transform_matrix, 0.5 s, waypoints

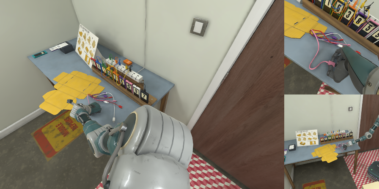R 503 -538 801, 20 -8 -98, -39 -92 0, 5, tips 18 32 107, 19 59 109, 6 45 62, -10 43 56, -22 42 51. Base. Head -80 49. Camera 67 -82 1601, 11 -65 -75, -98 -18 0
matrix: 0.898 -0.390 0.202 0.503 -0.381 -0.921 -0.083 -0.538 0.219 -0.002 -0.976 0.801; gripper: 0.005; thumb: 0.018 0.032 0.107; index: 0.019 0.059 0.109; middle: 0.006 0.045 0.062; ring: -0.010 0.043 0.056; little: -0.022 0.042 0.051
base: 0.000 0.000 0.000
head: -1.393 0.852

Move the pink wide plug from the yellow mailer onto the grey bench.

matrix: 0.898 -0.390 0.202 0.504 -0.381 -0.921 -0.084 -0.539 0.218 -0.002 -0.976 0.802; gripper: 0.000; thumb: 0.018 0.040 0.103; index: 0.021 0.048 0.102; ring: -0.010 0.043 0.055
